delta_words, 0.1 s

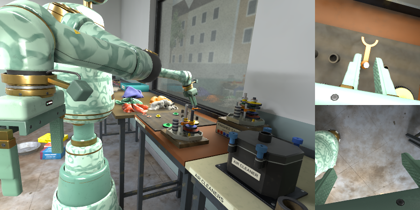R -193 172 270, 0 100 0, 4 0 -100, 110. L 271 236 1195, 44 88 20, 41 0 -91, 22. Base. Camera 338, 1 21 98, 100 -6 0

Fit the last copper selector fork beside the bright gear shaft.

R right 0 L down 8 tipaway 0 B500500500
